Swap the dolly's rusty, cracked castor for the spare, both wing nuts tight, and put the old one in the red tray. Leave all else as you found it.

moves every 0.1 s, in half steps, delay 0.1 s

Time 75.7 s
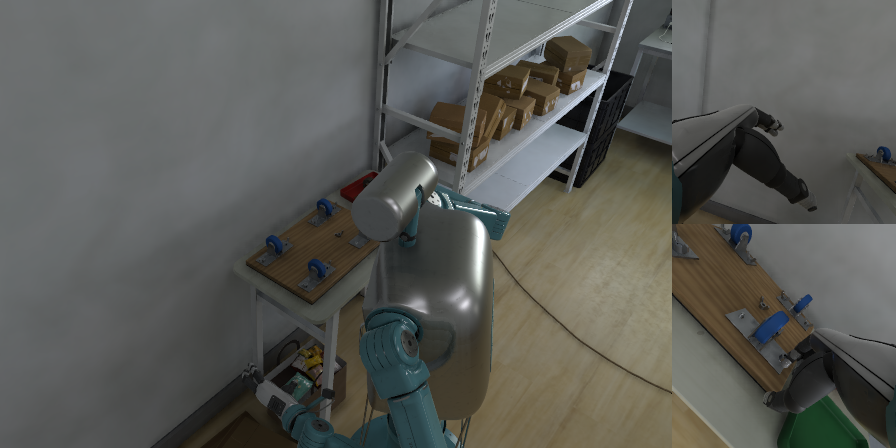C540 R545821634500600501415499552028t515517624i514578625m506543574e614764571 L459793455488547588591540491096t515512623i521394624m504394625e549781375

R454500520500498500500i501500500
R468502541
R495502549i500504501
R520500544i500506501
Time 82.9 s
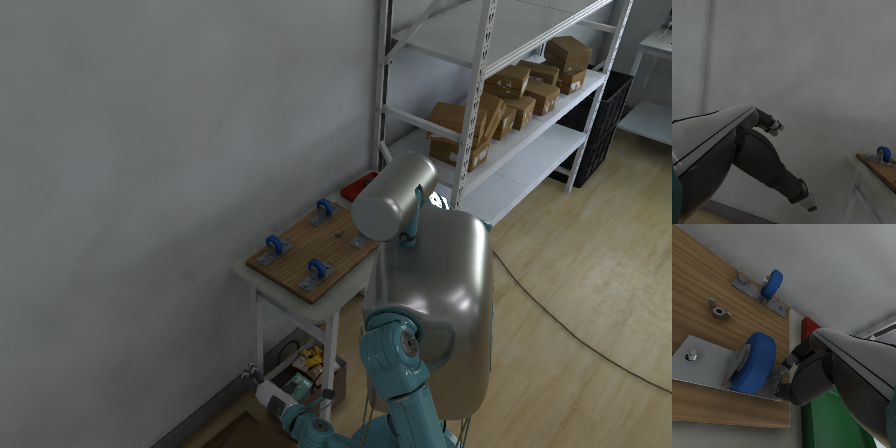C540 R534824641500600500458500591003t506534623i517559624m507545563e601778573 L459793455488547588591540491096t515512623i521394624m504394625e549781375

hold
hold
R505500501501472497500t510508499
R505500501501440497500t510503500i499499500m500499504
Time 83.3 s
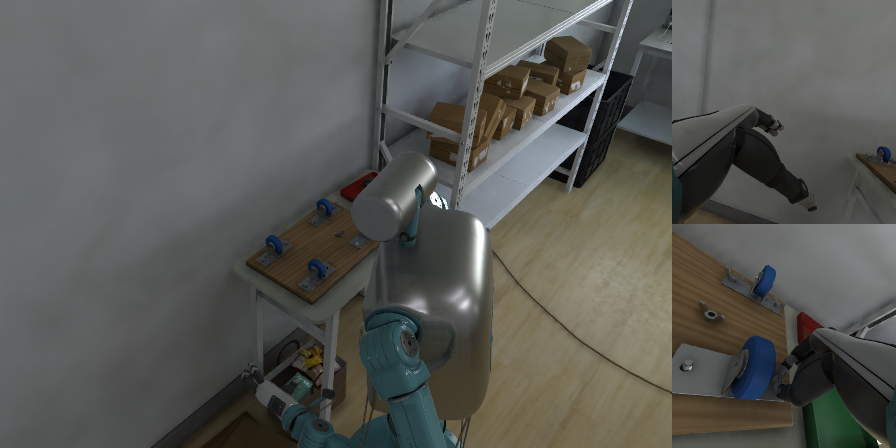C540 R533824641499600500460500592003t506534623i517559624m507545563e601778573 L459793455488547588591540491096t515512623i521394624m504394625e549781375

R504502502500418500500t509497501i499504501m500499508e534426540
R503502501500412500500t506494501i499506501m499499510
R501492502500434500500t505494501i499506501
R501482502500470500500t502495501i499505501m500500504
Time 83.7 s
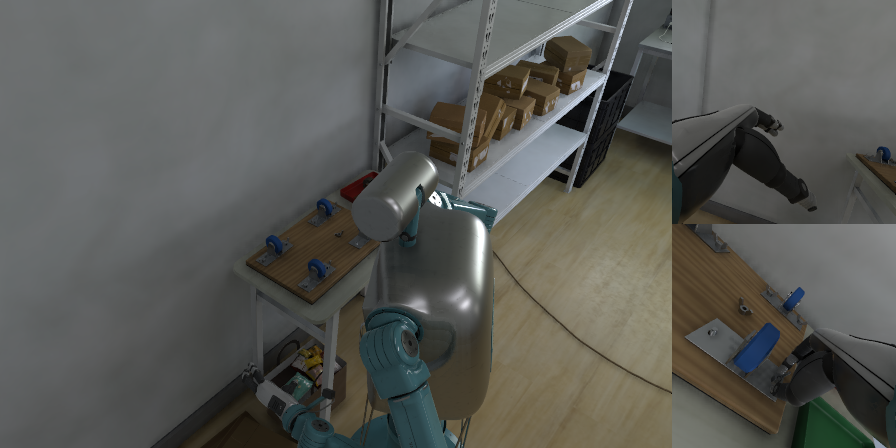C540 R534824641500600500416500555008t514530624i516564625m506543571e607762582 L459793455488547588591540491096t515512623i521394624m504394625e549781375

R499470503t500498500i499502500
R500466500i500499500
R495464503500504500500
R489468509500508500500
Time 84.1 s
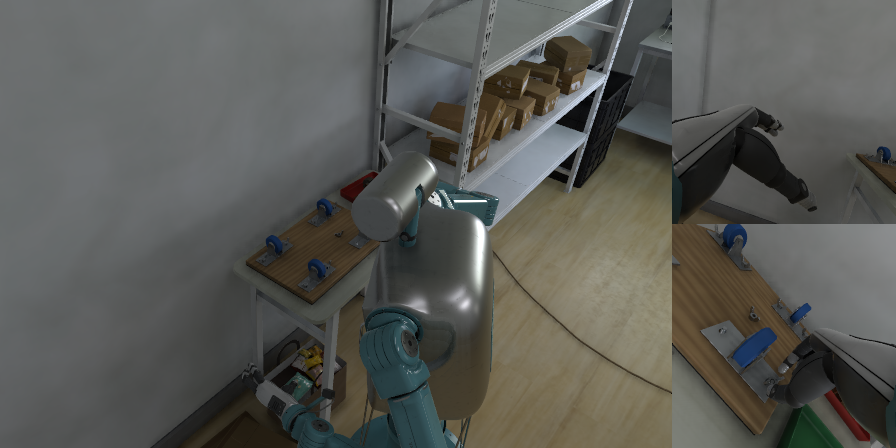C540 R534819642500600500413500549013t515527624i515567626m507543574e608760583 L459793455488547588591540491096t515512623i521394624m504394625e549781375

R472476523500520500500
R453488538500532500500
R434496533500540500500
R424500516500544500500
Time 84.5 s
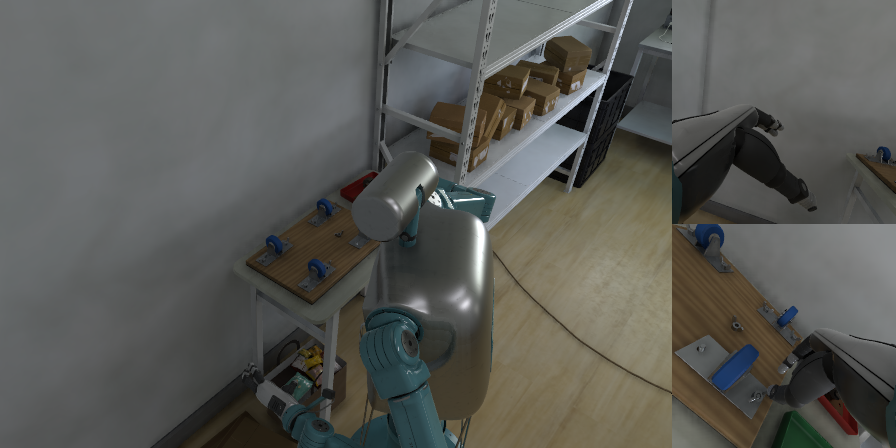C540 R527814647500600500422500563012t515527624i515566626m507543574e602761590 L459793455488547588591540491096t515512623i521394624m504394625e549781375

R423502482500548500500
R429504453500548500500
R438504439503546501500
R446504441503542501500
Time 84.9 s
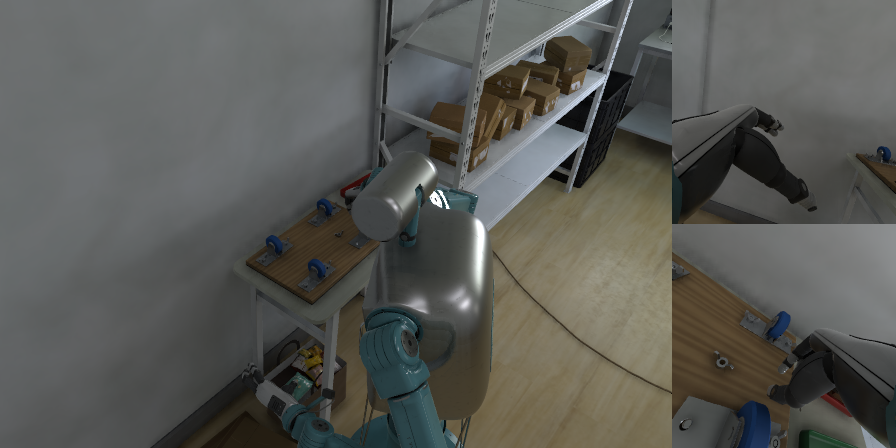C540 R512815642500600499447501585012t515527624i515566626m507543574e591768593 L459793455488547588591540491096t515512623i521394624m504394625e549781375

R454504452501534502500
R463502463498526501500
R476502474500518500500
R486500483500512500500
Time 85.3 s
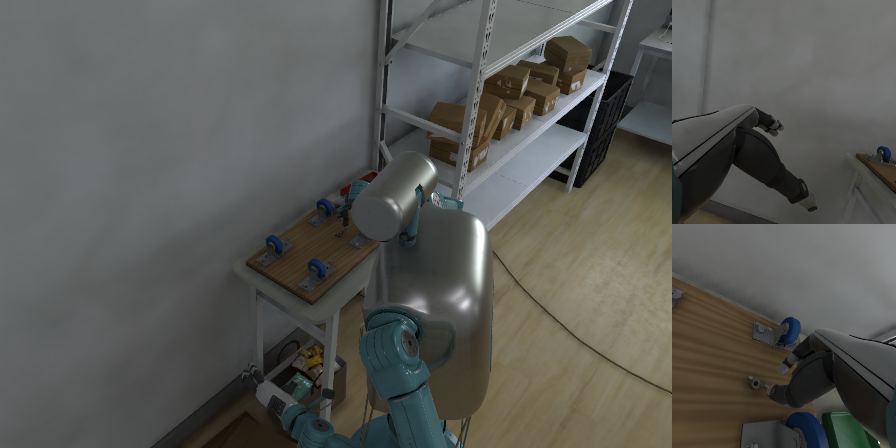C540 R504815633500600500466500594012t515527624i515566626m507543574e584773594 L459793455488547588591540491096t515512623i521394624m504394625e549781375

R492500491
hold
R500502500500500500500
hold
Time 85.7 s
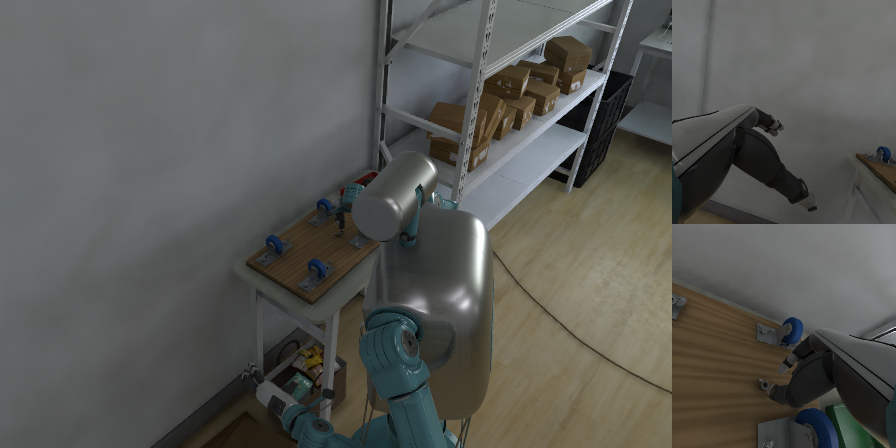C540 R502815631500600500471500596012t515527624i515566626m507543574e581774595 L459793455488547588591540491096t515512623i521394624m504394625e549781375

hold
hold
R500510500499498498500e500496504
R498522501e501498502
R498532501
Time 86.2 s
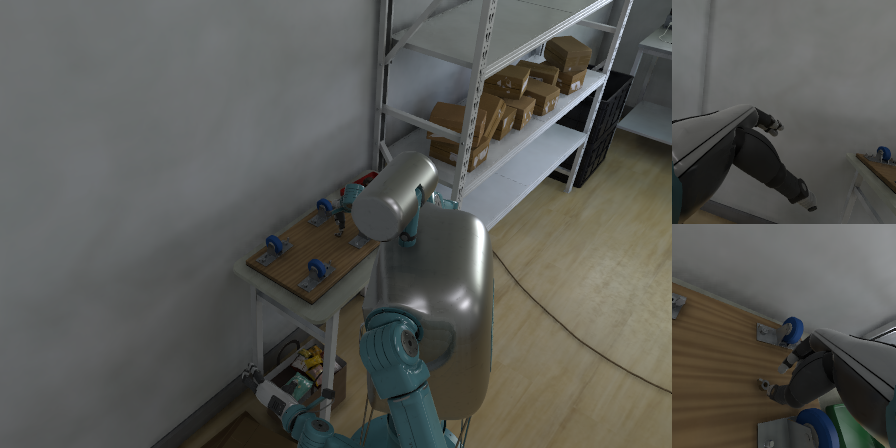C540 R502816631500600500471500596012t515527624i515566626m507543574e581774595 L459793455488547588591540491096t515512623i521394624m504394625e549781375

R500534500
R500530500
R500524500
R500518500
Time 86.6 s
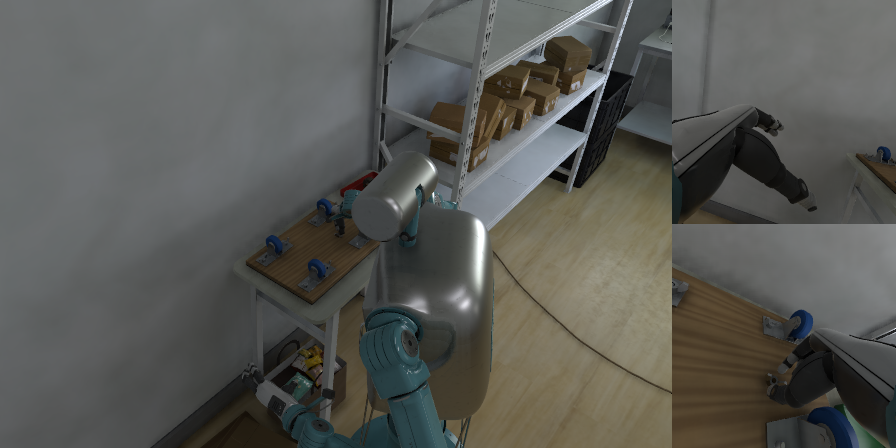C540 R502823631501600500471500596012t515527624i515566626m507543574e581776593 L459793455488547588591540491096t515512623i521394624m504394625e549781375

R500512500
hold
hold
Rt500502500i500497500
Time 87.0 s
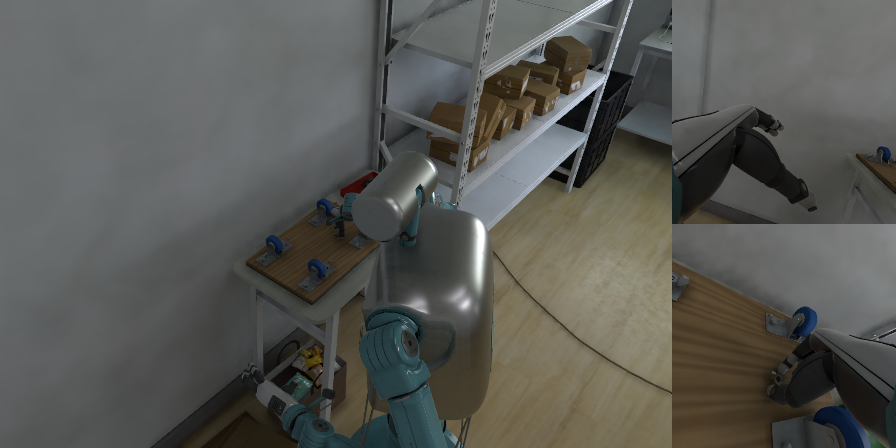C540 R502825631500600500471500596012t515527624i515565626m507543574e581776593 L459793455488547588591540491096t515512623i521394624m504394625e549781375

Rt500504500i500494500
Rt500504500
Rt500504500i501493499
Rt500504500i501493499
Rt500504500i501494500
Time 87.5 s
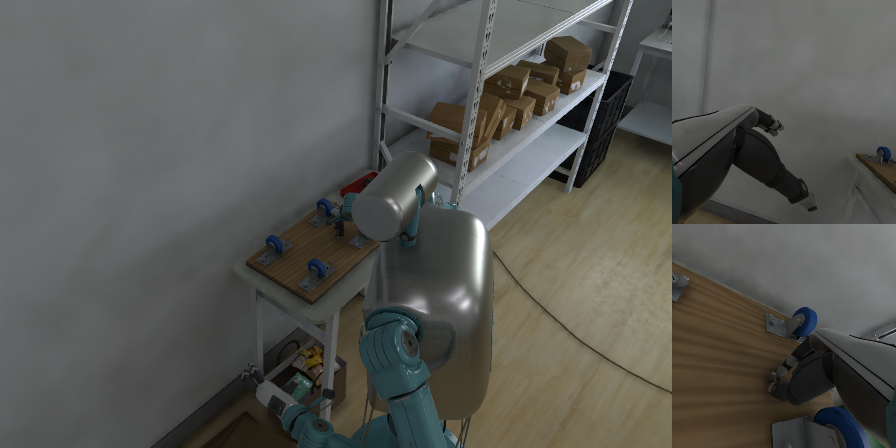C540 R501825631500600500471500596005t515532624i516560626m507543574e581776593 L459793455488547588591540491096t515512623i521394624m504394625e549781375

Rt500502499i501497499
R502504499t500506498i501493497m500500498
Rt501510497i502489496m500500497
Ri501490496m500500497
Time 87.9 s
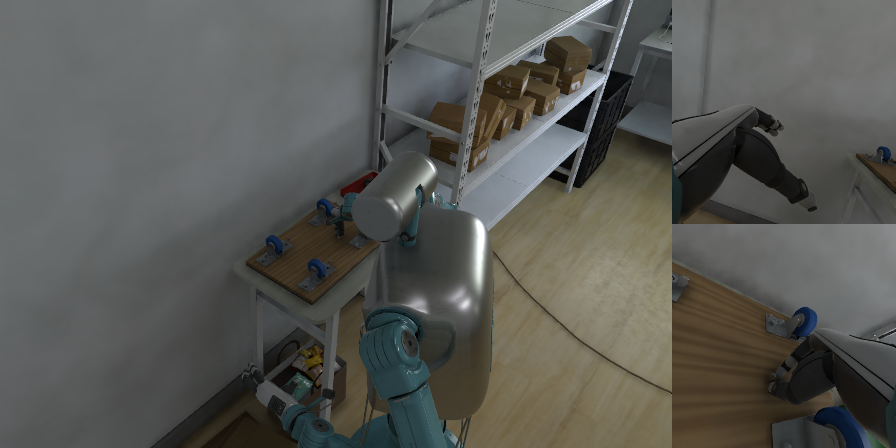C540 R501825631500600500471500596004t515532624i516558626m507543574e581776593 L459793455488547588591540491096t515512623i521394624m504394625e549781375

Rt501510497m500500497
R502498499m500500497
R502492499m500500497
R500480500
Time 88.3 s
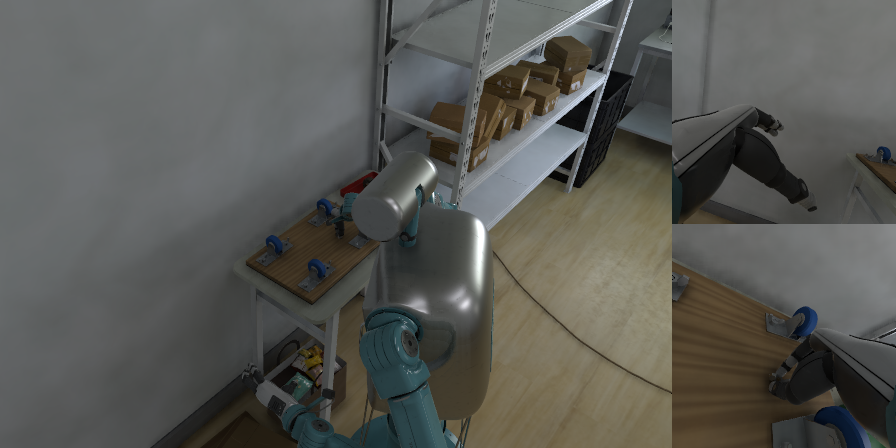C540 R502825631500600500471500596003t515533624i516558625m507544570e581776593 L459793455488547588591540491096t515512623i521394624m504394625e549781375

R498470501m500500497
R500466500
R500468500m500500497
R500480500
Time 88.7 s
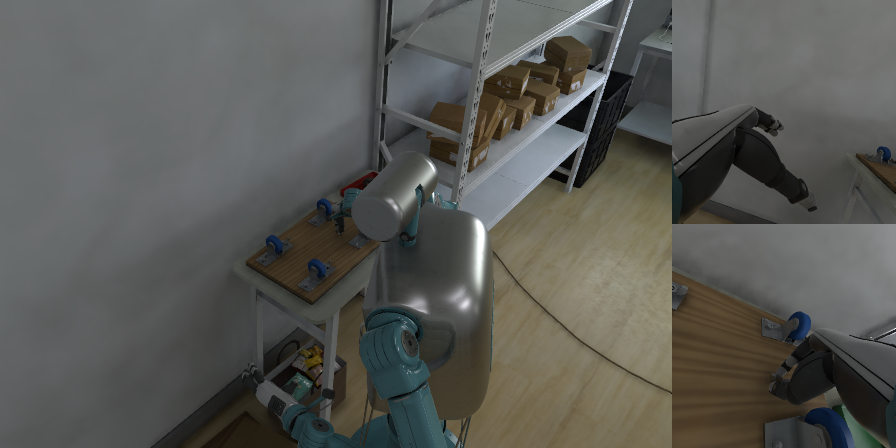C540 R502820631500600500471500596003t515533624i516558625m507544566e581775594 L459793455488547588591540491096t515512623i521394624m504394625e549781375

Rm500501498
R500498500
hold
hold
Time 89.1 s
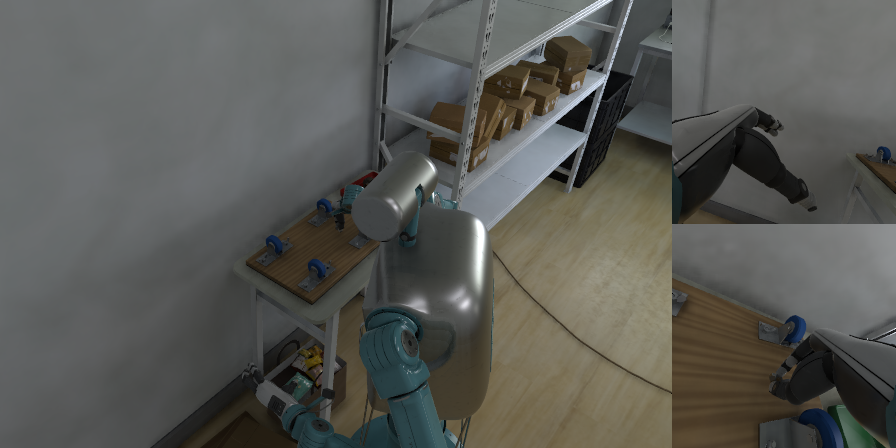C540 R502817631500600500471500596003t515533624i516558625m507545564e581774595 L459793455488547588591540491096t515512623i521394624m504394625e549781375

R509500492500482500500
R519498485500462500500
R534498474498442501500
R541498467498428501500
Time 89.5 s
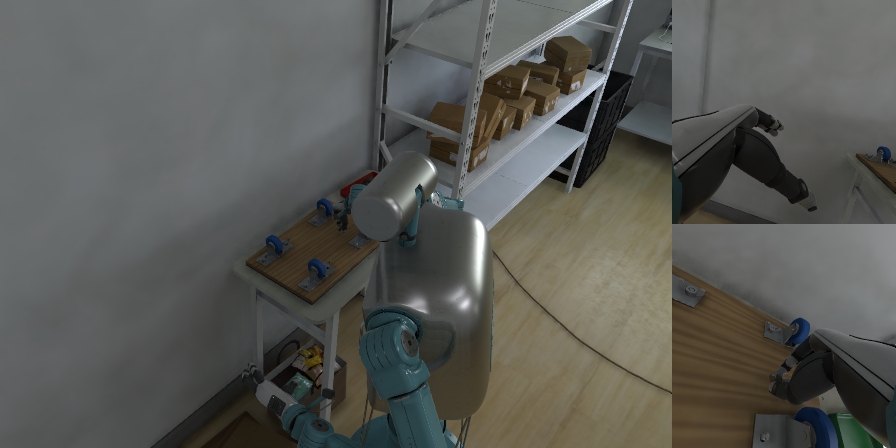C540 R505817628500600500449500586003t515533624i516558625m507545564e590770593 L459793455488547588591540491096t515512623i521394624m504394625e549781375

R545498465500422500500
R541498467500426500500e564428491
R534496474500438500500e545440495
R526496481500452500500e528472489
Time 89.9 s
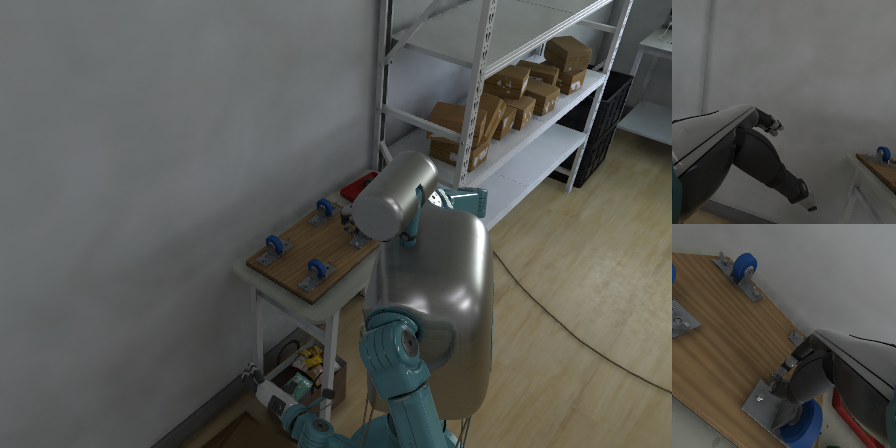C540 R513816622501600500416500554003t515533624i516558625m507545564e602760590 L459793455488547588591540491096t515512623i521394624m504394625e549781375

R518500487500468500500t502510497m500500499e515496487
R509500492500480500500e508502491
R505500497e502500496
R502500499e501502497
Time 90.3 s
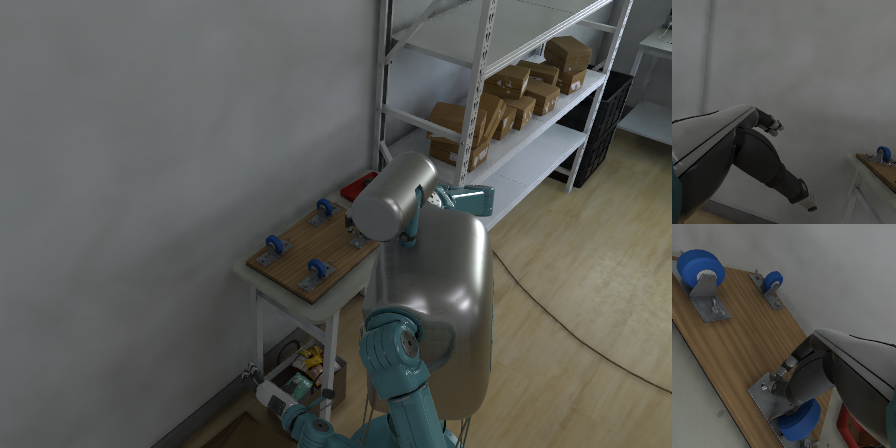C540 R516816619500600501406500535003t516533624i516558625m507545563e606757588 L459793455488547588591540491096t515512623i521394624m504394625e549781375

hold
hold
hold
R500514500
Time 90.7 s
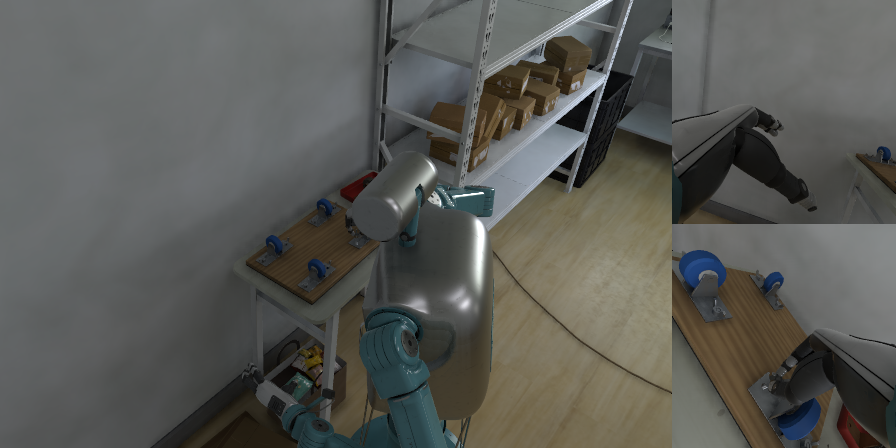C540 R516816619500600500406500535003t516533624i516558625m507545563e606757588 L459793455488547588591540491096t515512623i521394624m504394625e549781375

R500528500498500501500
R501530502
R500522500
R498514501
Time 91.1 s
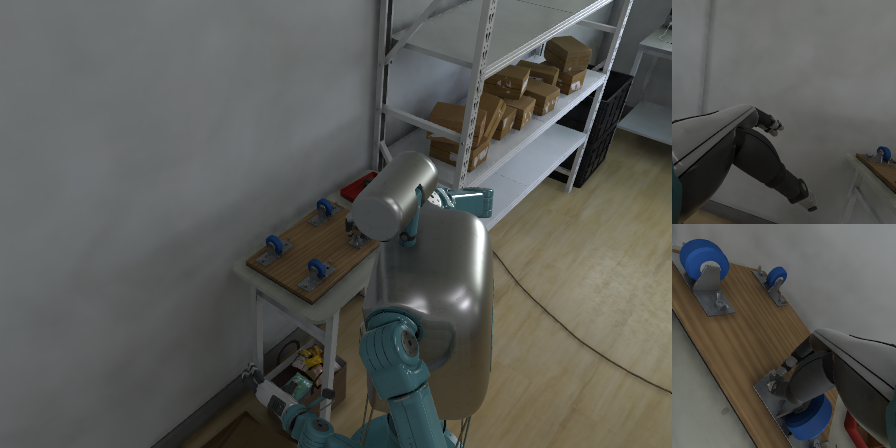C540 R517821620500600500406500535003t516533624i516558625m507545563e606758587 L459793455488547588591540491096t515512623i521394624m504394625e549781375

R500510500
R500508500
R500506500
R500504500
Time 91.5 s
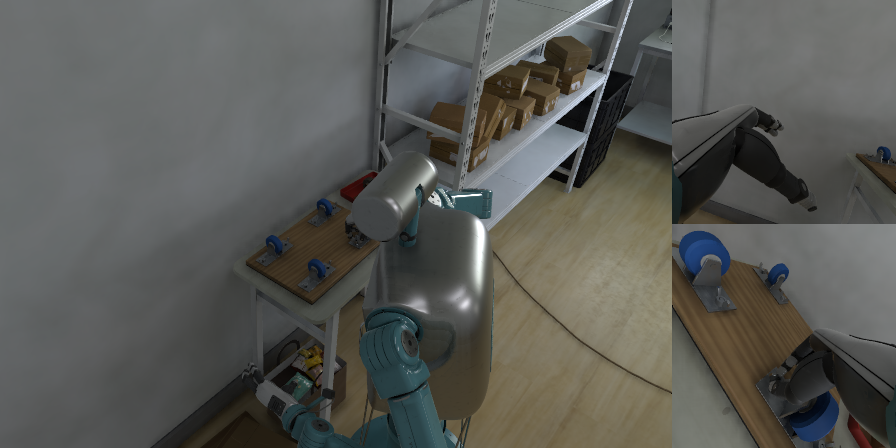C540 R516823620500600500406500535003t516533624i516558625m507545563e605759587 L459793455488547588591540491096t515512623i521394624m504394625e549781375

R502504499499504498500
R502502499499526498500
R502502499500552500500
R502502499500570500500
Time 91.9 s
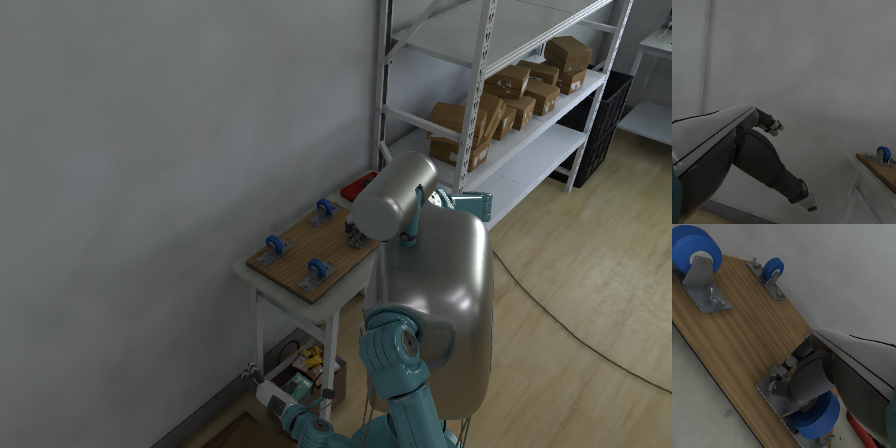C540 R516823620500600499414500551003t515534624i516558625m507545563e605765583 L459793455488547588591540491096t515512623i521394624m504394625e549781375

R500502500500572500500
R500502500500548500500
R502502499500520500500
hold
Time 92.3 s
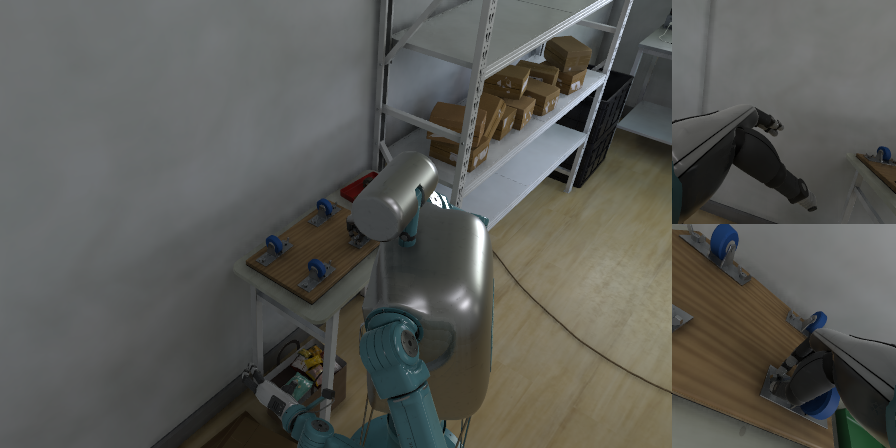C540 R516823620500600499435500576003t514534624i516558625m507545563e601775577 L459793455488547588591540491096t515512623i521394624m504394625e549781375

hold
Rt502505499i501495499
Rt500499500i500499500
Ri500501500
R502502499500504500500t500498500i500501500
R502500499500506500500t500501500i500499500
R501496497500510500500t500499500i500499499
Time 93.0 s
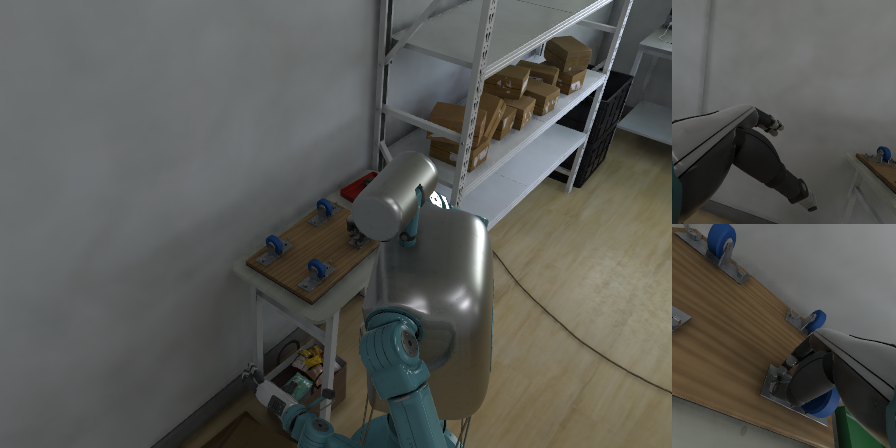C540 R517823619500600499437500578006t514532624i516561626m507545563e601776576 L459793455488547588591540491096t515512623i521394624m504394625e549781375

R502494496500512500500t500495500i499504499m500500501
R504494495500514500500t501491500i500510499m500500502
R505492497502514499500t501496500i500505499
R507494496500514500500t501493501i500508500m500499507
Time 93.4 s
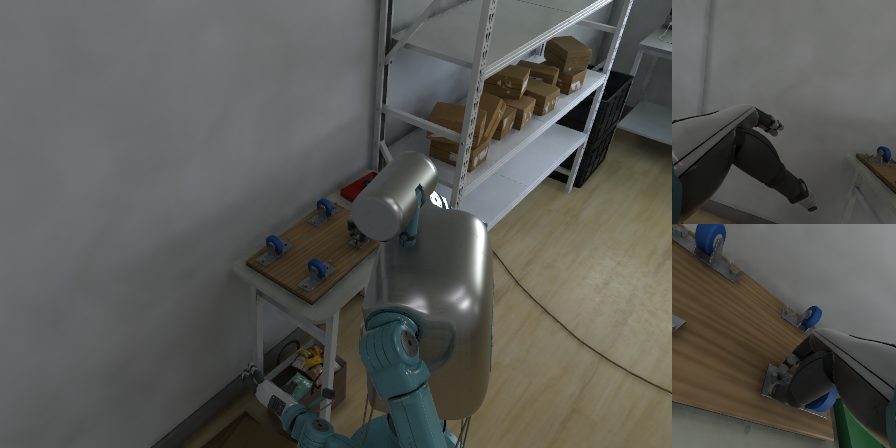C540 R517822619500600499444500583015t514526624i515568625m507545564e600779574 L459793455488547588591540491096t515512623i521394624m504394625e549781375

R512496498500510500500i500505501m499498508
R517498497t501492501i500507501m499499507
R527500491m500500504
R537502484t500496500m500501502
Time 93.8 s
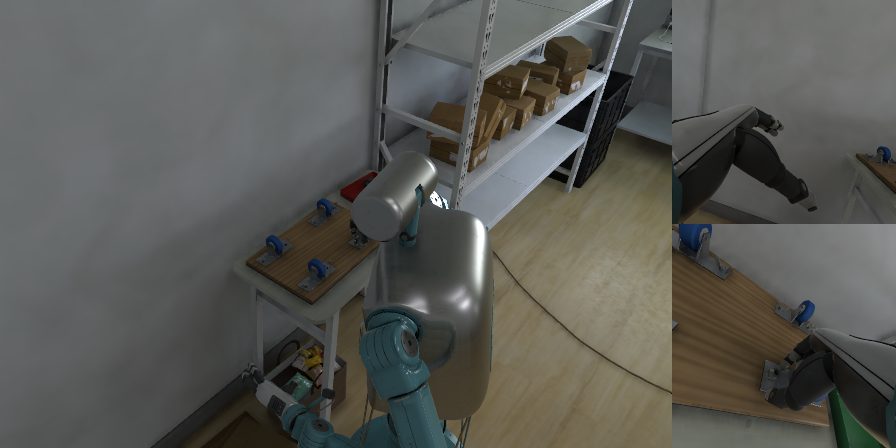C540 R520821618499600500449500586025t515519625i515575626m506543573e602779571 L459793455488547588591540491096t515512623i521394624m504394625e549781375

R536502470
R518502455
R492502454
R468500463i500495499
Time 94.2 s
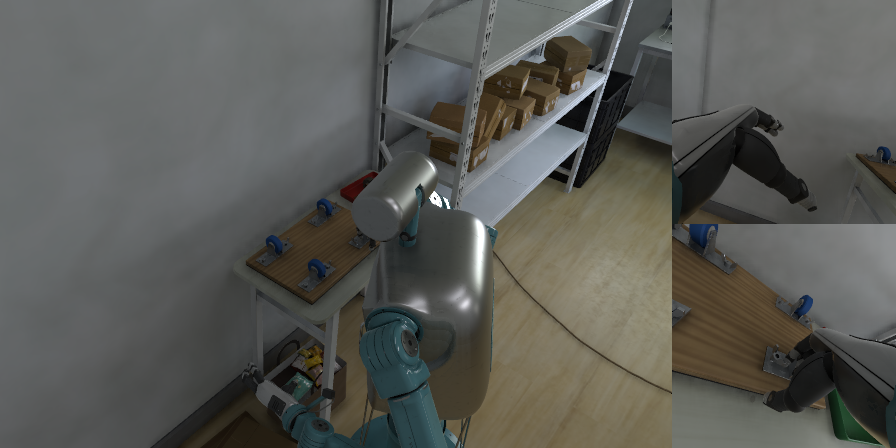C540 R525822611500600500449500586030t515517625i515580626m506544574e606778564 L459793455488547588591540491096t515512623i521394624m504394625e549781375

R454500485i500494499
R449500511
R462500535i501499500
R487500549i501502501
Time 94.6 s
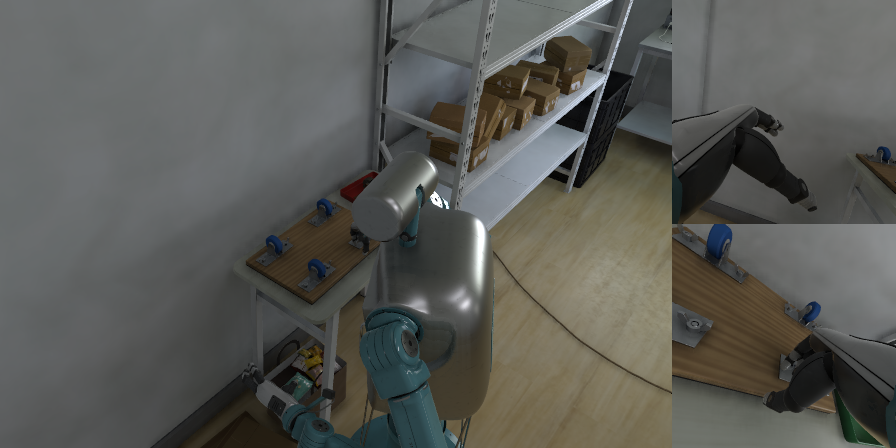C540 R517822610500600500449500586026t515517625i515573625m506544574e598783569 L459793455488547588591540491096t515512623i521394624m504394625e549781375

R515500547e507482521
R538500534i500505501
R549502509i499505500
R548502484
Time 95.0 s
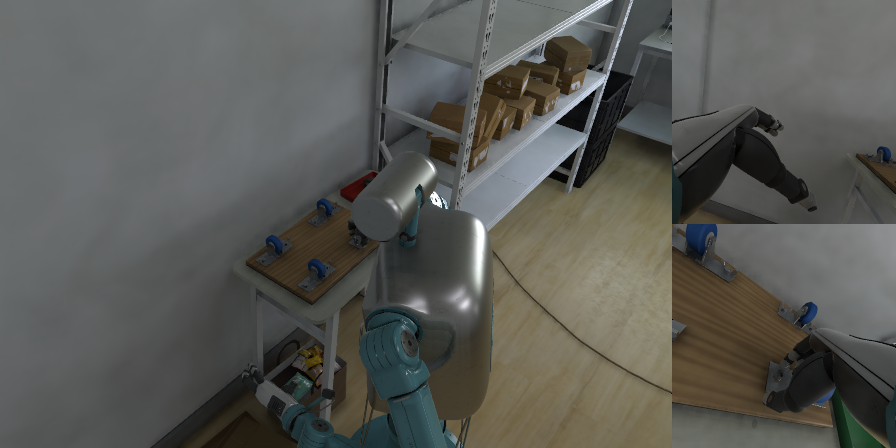C540 R519822617500600499448500586027t515517625i516574625m506544574e600780571 L459793455488547588591540491096t515512623i521394624m504394625e549781375

R531502462i499501500
R506502450i499498500
R480502456i500496500
R458500471i500494500
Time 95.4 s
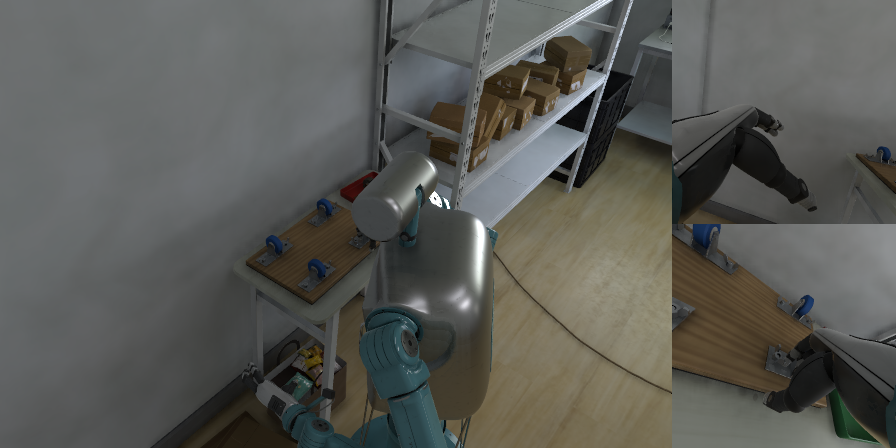C540 R525822610500600500449500586031t515517625i514582626m506544574e605780563 L459793455488547588591540491096t515512623i521394624m504394625e549781375

R451500495i501493500
R454500520i502494500
R473500541
R499500551i501501500
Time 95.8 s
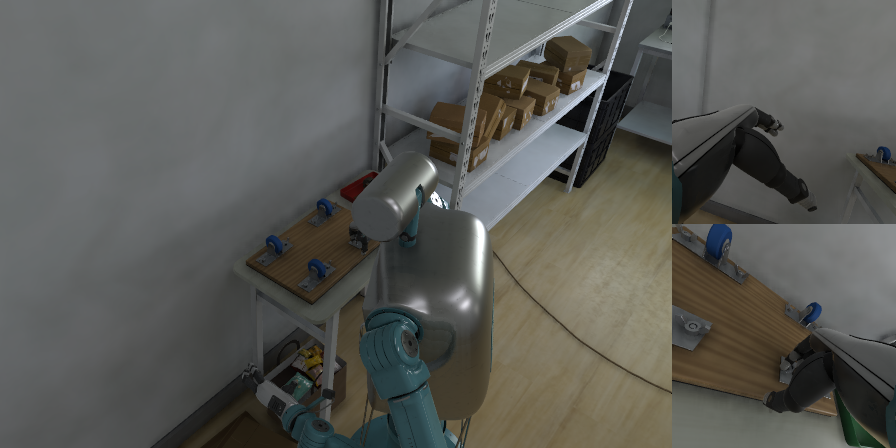C540 R516822611500600500449500586026t515517625i515572625m506544574e598783569 L459793455488547588591540491096t515512623i521394624m504394625e549781375

R526500541i500503500
R545500523i500504500e536474491
R549502497i499505500
R543502471i499503500
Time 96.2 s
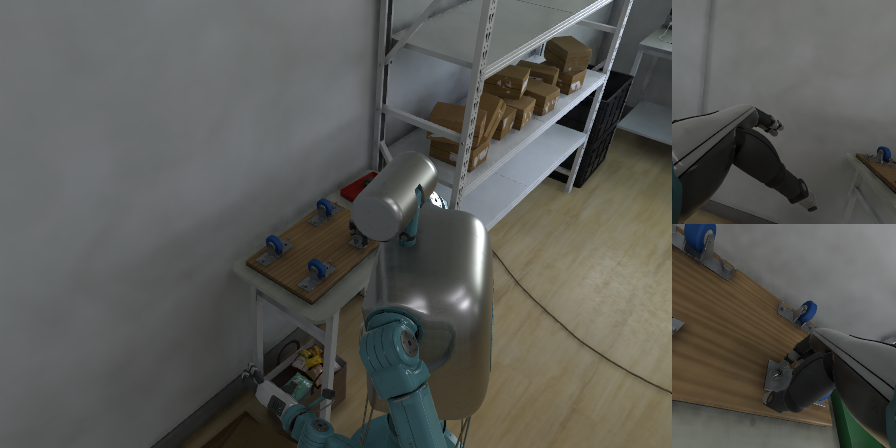C540 R520822617500600499448500586028t515517625i516575625m506544574e601781570 L459793455488547588591540491096t515512623i521394624m504394625e549781375

R520502454
R495502450
R469502462i500495500
R452500484i501494500
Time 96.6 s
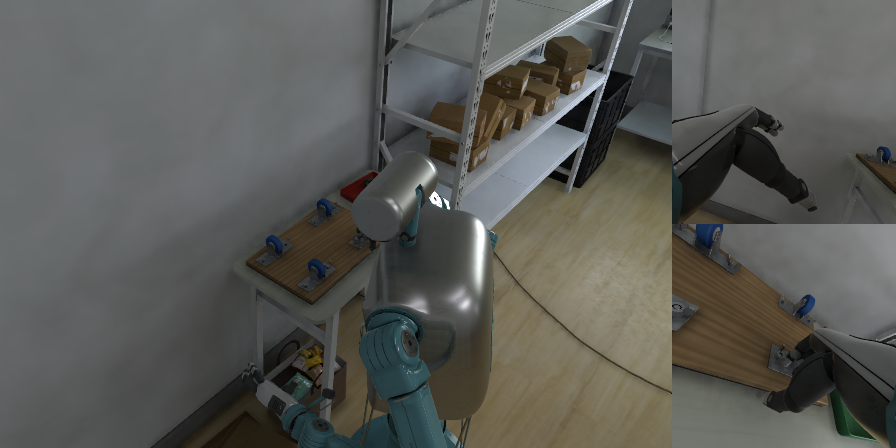C540 R524822609500600500449500586031t515517625i514581625m506544574e604781562 L459793455488547588591540491096t515512623i521394624m504394625e549781375

R449500508i501494500
R462500535i501498500
R488500548i501501500
R513500548i500503500
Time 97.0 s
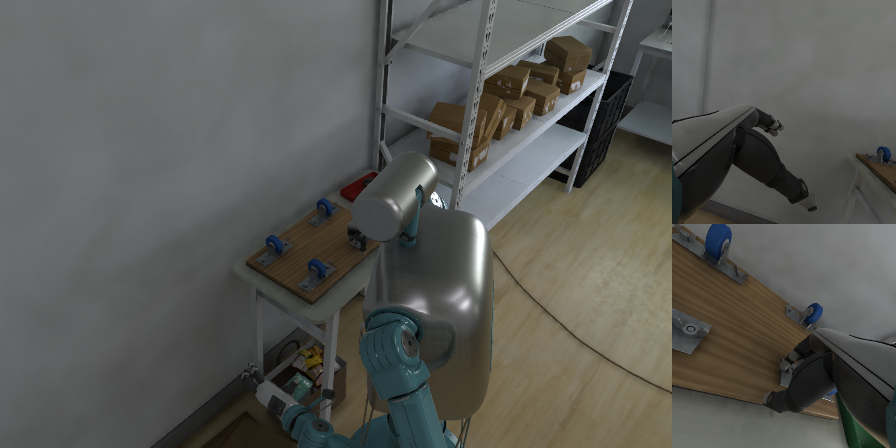C540 R516822611500600500449500586026t515517625i515572625m506544574e598784567 L459793455488547588591540491096t515512623i521394624m504394625e549781375

R537502532i500504500
R549500509i499505500
R547500485i499505501
R533502461i499501500e532486463
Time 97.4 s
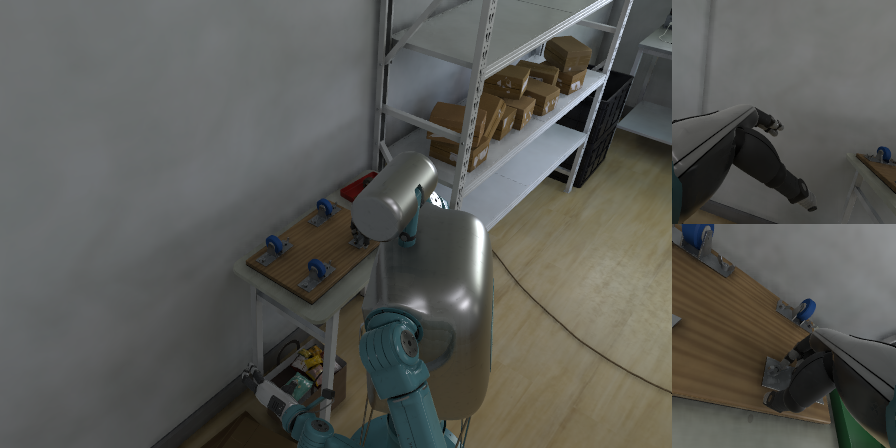C540 R521822617500600499448500586029t515517625i516577625m506544574e601781568 L459793455488547588591540491096t515512623i521394624m504394625e549781375

R507502452i499498500
R480502454i499495500
R459500473i500494500
R449500495i501494500
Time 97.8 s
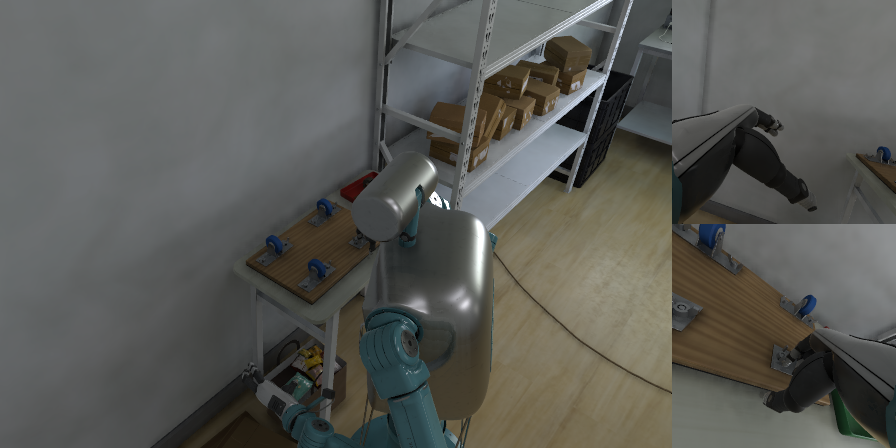C540 R524823610500600500449500586031t515517625i514581625m506544574e605781562 L459793455488547588591540491096t515512623i521394624m504394625e549781375

R457500518i502495500
R479502540i502499500
R501502543500478500500i501501500
R514506533500438500500i500503500
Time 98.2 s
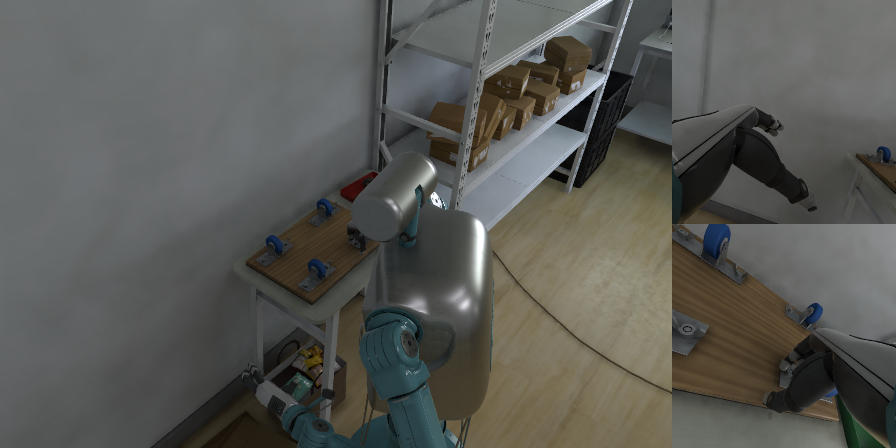C540 R516823612500600500449500586026t515517625i515572625m506544574e598784567 L459793455488547588591540491096t515512623i521394624m504394625e549781375

R516508523500408500500t500505499i499500500
R508506518500398500500i499497500
R499502514500420500500t501508499i500493499m500500497
R496500509499460503500t501509499i501491499
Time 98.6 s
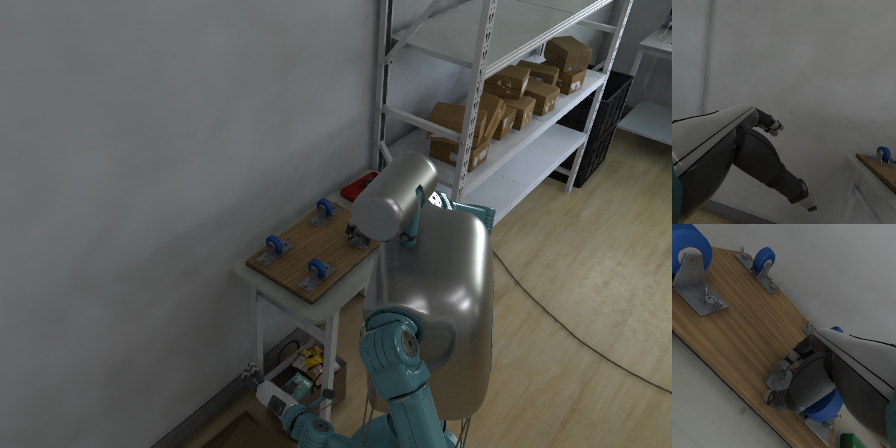C540 R519824617501600500411501546023t515520624i516572625m506544574e606765581 L459793455488547588591540491096t515512623i521394624m504394625e549781375

Rt501509499i501491499m500500497
R502500499500498500500t499497501i499505501m500500502
Rt499494501i499507501
R502500499500494500500t499497501i499505501
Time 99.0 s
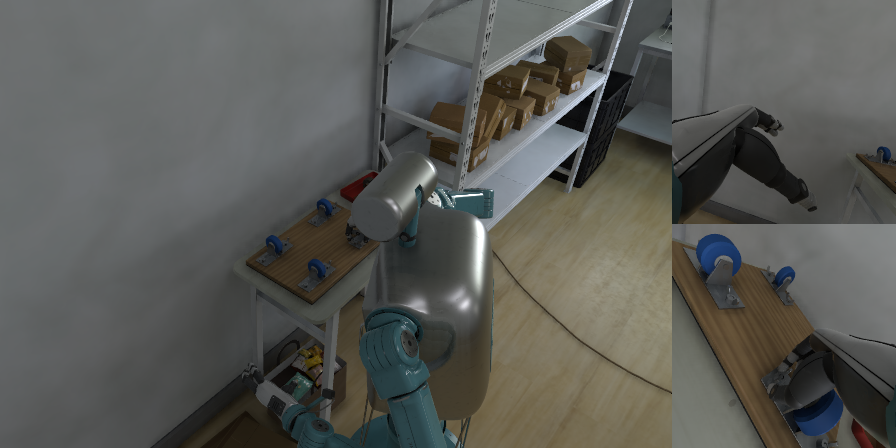C540 R518824618500600500404500529013t516528623i516567625m506544571e606759587 L459793455488547588591540491096t515512623i521394624m504394625e549781375

R498502504500466500500i499501500m500500502
R496502509499436498500t500501500i499500500m500500501e472466548
R493502511500430500500t500501500i500498500e467496535
R493502504501444502500t500505499i501494499m500500499e469524515
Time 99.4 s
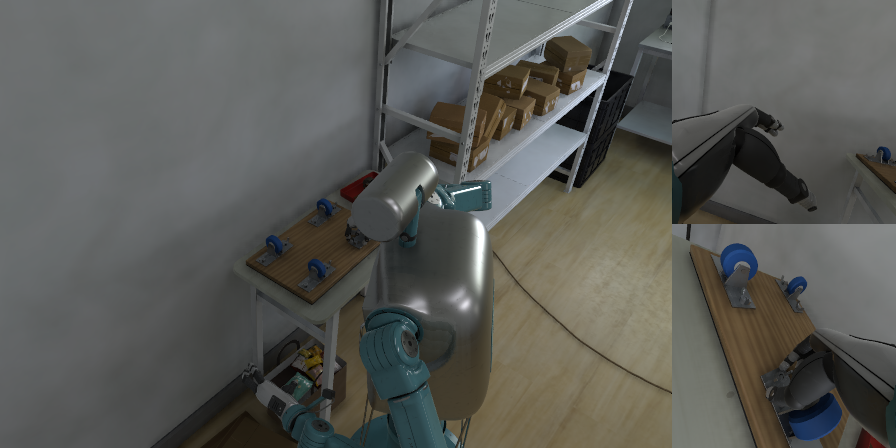C540 R518824619501600500400501500018t515524624i515571626m506543574e602754593 L459793455488547588591540491096t515512623i521394624m504394625e549781375

R495500499500464500500t500509498i501490498m500500497e479522507
R497502499t500511498i501489498m500500497
Rm500500497
R498500501500500500500t501505499i501495499m500500497
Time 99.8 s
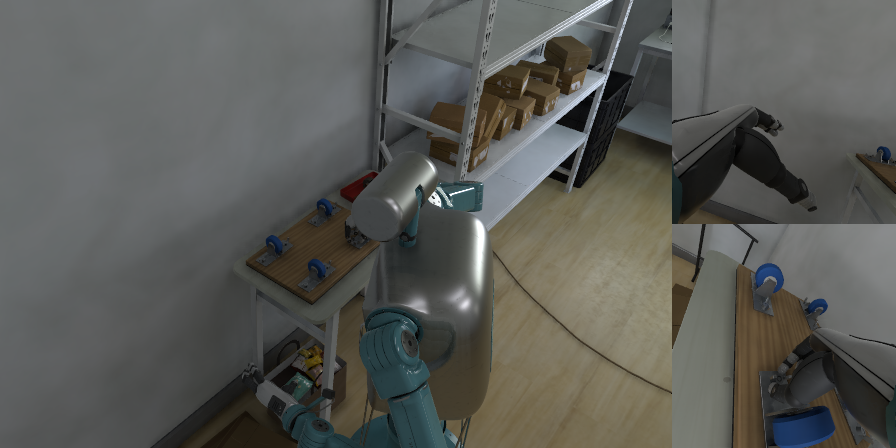C540 R517824620501600500402500479004t515533623i516561624m506543571e599757594 L459793455488547588591540491096t515512623i521394624m504394625e549781375

Rt501506499i501495499m500500497
Rm500500497
Rt500507499m500500497
Ri500495499m500500497
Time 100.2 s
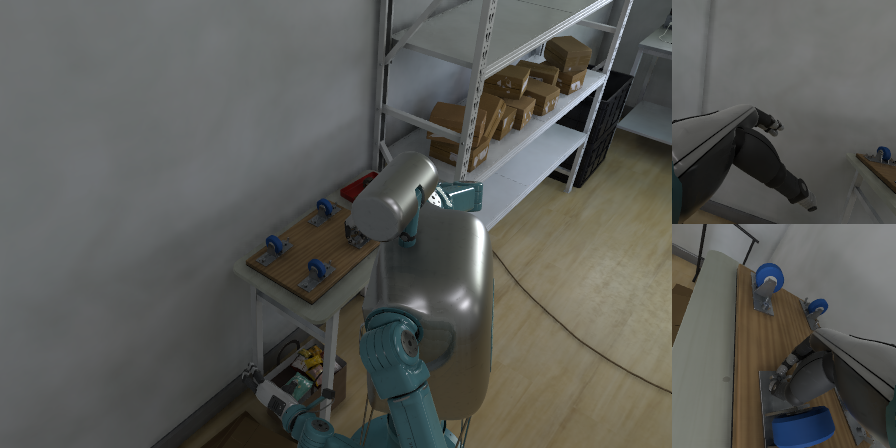C540 R517824620501600500402500479003t516533623i517560624m506544568e599757594 L459793455488547588591540491096t515512623i521394624m504394625e549781375

R500500500500522500500t500508498m500500497
R500502500500556500500i500494499
R502502499500580500500t501509497i501493498m500501498
R500502500500588500500e525542447
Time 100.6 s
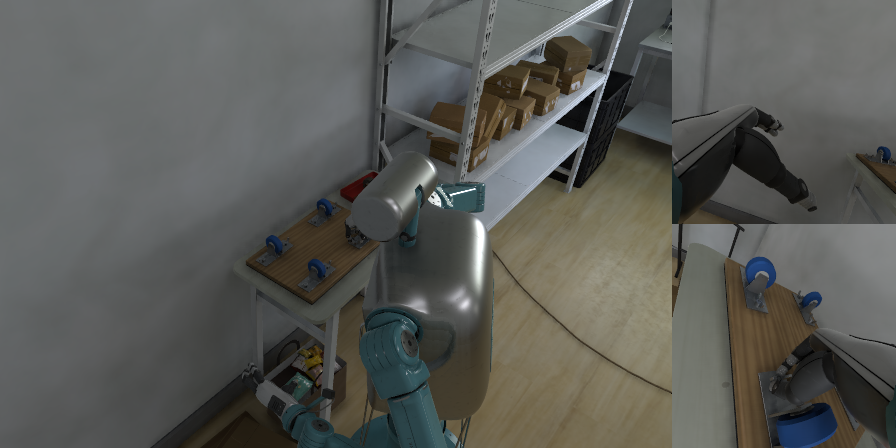C540 R517824619501600499400501504003t514534624i516560625m507544564e603758590 L459793455488547588591540491096t515512623i521394624m504394625e549781375

R500502500500588500500m500501499
R500500500500590500500
R501500502500590500500
R501500502501590502500
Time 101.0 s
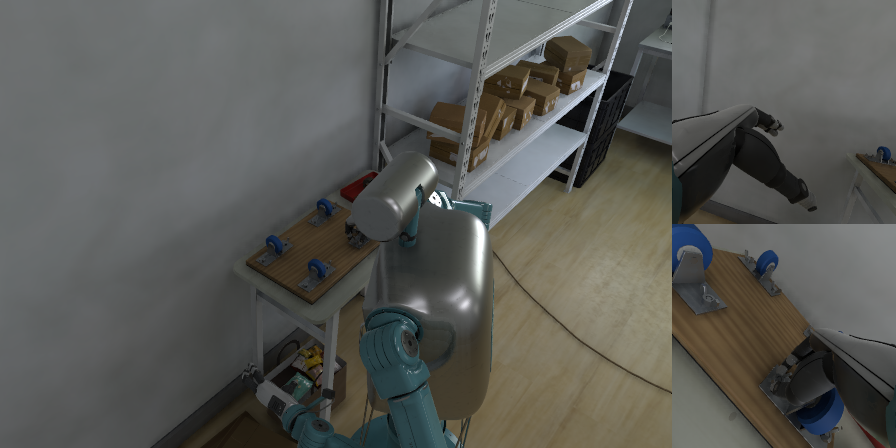C540 R517824619500600499421501562003t513534623i516560625m507545563e602774577 L459793455488547588591540491096t515512623i521394624m504394625e549781375

R500500500502590499500t505508498
R501500502502590499500
R501500502500578500500t509508499
R501500502500562500500
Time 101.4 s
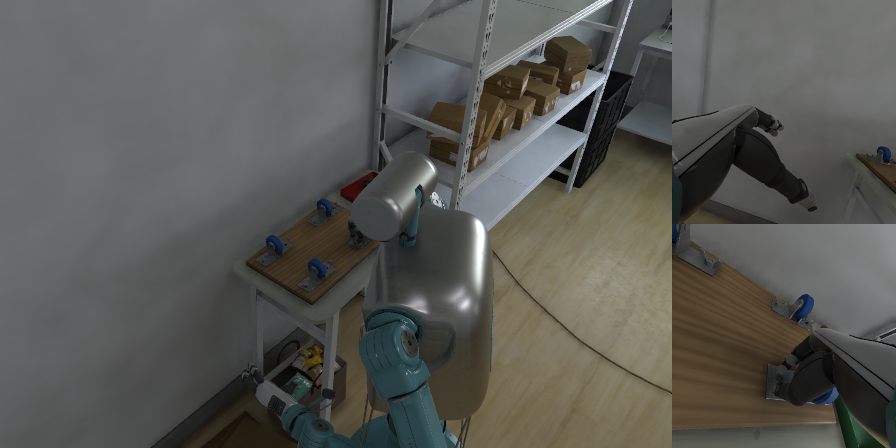C540 R516824619499600499466500594003t510534623i517560625m507545563e592787569 L459793455488547588591540491096t515512623i521394624m504394625e549781375

R503500501501538497500t507509498
R503500501501518497500
hold
hold
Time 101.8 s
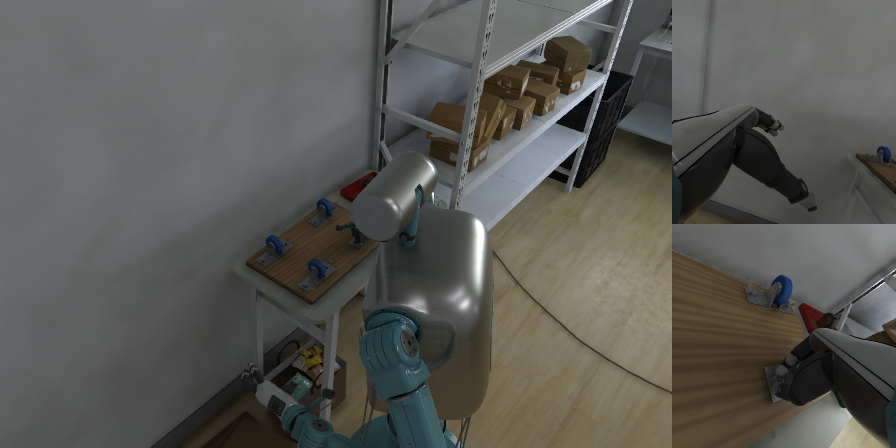C540 R516824619499600500495500600002t506535623i518559624m507545563e583793566 L459793455488547588591540491096t515512623i521394624m504394625e549781375

R503500501499470498500i500493498
R503500501499438498500t509504500i499496499m500499503
R503500501500412500500t509497501i499503500m500498507e586430534
R503500501500406500500t506494501i498506501m500500507
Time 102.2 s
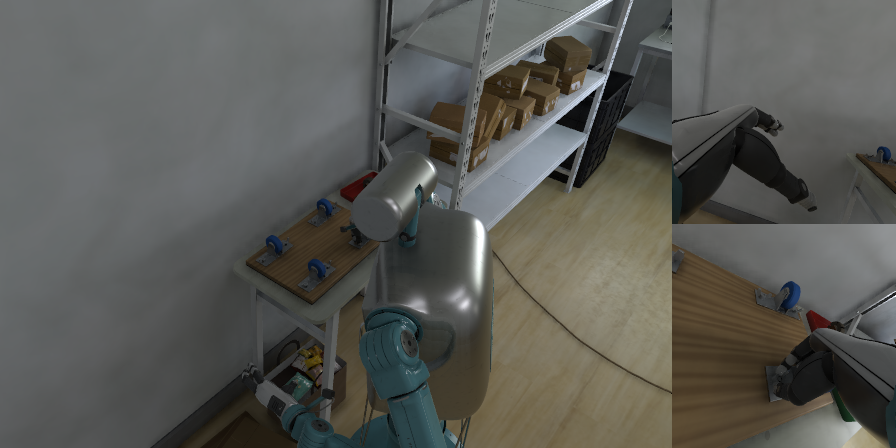C540 R516824619500600499475501597003t509534623i517560625m507545564e589790568 L459793455488547588591540491096t515512623i521394624m504394625e549781375

R502490499500434500500t504494501i498506501m500500505
R499478498i498505501
R497468499t500498500i499502500m500500502
R500464500501498502500t500498500i500501500m500500502
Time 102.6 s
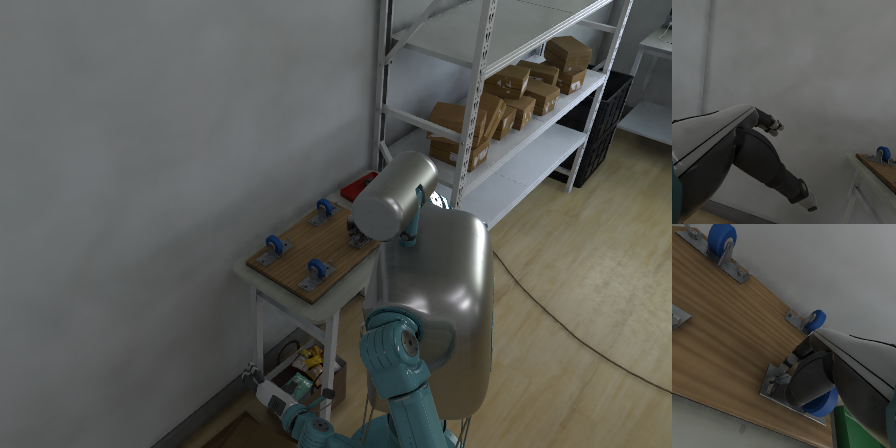C540 R517822619500600499435501576012t515528624i515566626m507544571e600778575 L459793455488547588591540491096t515512623i521394624m504394625e549781375

R500458500506488499500t500493500i501506500m500500502
R499450498511476496500t500488500i501511500m499500502
R498434497520456495500t500485500i500515500
R499420498530440497500m500500501
